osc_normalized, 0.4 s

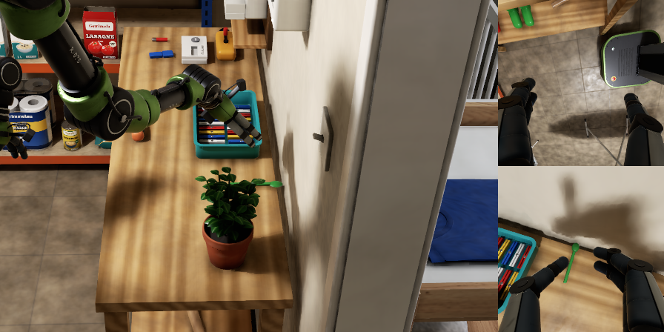R 539 -631 163, 2 -65 -76, -91 -32 25, 36, tips 0 -27 145, 12 26 146, -12 26 146. L 409 -73 153, 3 -6 -100, -97 23 -5, 126, tips 0 75 145, 12 -74 147, -12 -74 147. Camera -1097 -466 1335, 79 -8 -61, -7 -100 5

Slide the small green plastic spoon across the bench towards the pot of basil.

[0.014, -0.010, -0.023, 0.000, 0.000, 0.000, 0.42, 0.000, 0.000, 0.000, 0.000, 0.000, 0.000, 0.000, 0.000, 0.000, 0.000, 0.000, 0.000, 0.000, 0.000, 0.000, -1.00, 0.000, 0.000, 0.000, 0.000, 0.000, 0.000, 0.000, 0.000, 0.000]
